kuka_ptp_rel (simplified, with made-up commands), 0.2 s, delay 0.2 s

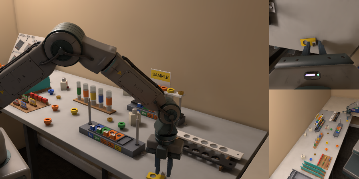R joints 46 48 13 85 -12 48 -60, 529 -356 32, 1 1 -100, 51 -86 0, 27. Torso joints 541. Base. Camera -10 -868 582, 59 74 -33, 78 -62 2

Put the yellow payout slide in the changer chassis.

PTP_REL {A1 -0.01, A2 0.10, A3 -0.02, A4 0.03, A5 -0.02, A6 -0.13, A7 0.01}
